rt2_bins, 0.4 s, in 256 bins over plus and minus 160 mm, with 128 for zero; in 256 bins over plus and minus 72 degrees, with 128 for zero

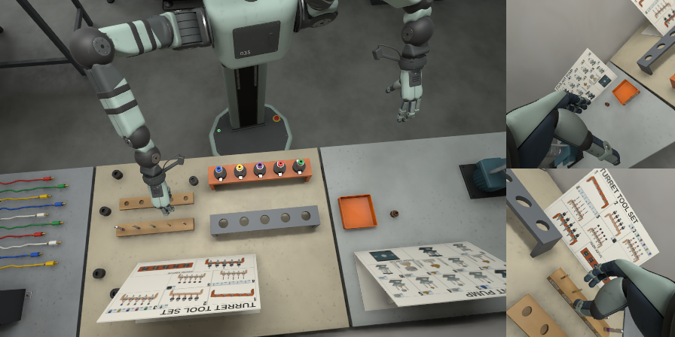R 510 -384 152, -1 -1 -100, 100 -10 -1, 32, tips 12 17 104, 20 62 105, 5 62 105, -8 34 55. L 429 345 355, 0 0 -100, -100 0 0, 81, tips 13 10 103, 18 -89 104, 3 -89 105, -11 -90 102. Base. Camera 785 -162 1087, -33 7 -94, 23 97 0

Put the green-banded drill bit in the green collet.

0 156 65 105 129 127 122 154 128 128 128 128 128 128 128 128 128 128 128 128 128 128 128 128 128 128 0 128 128 128 128 128 128 128 128 128 128 128 128 128 128 128
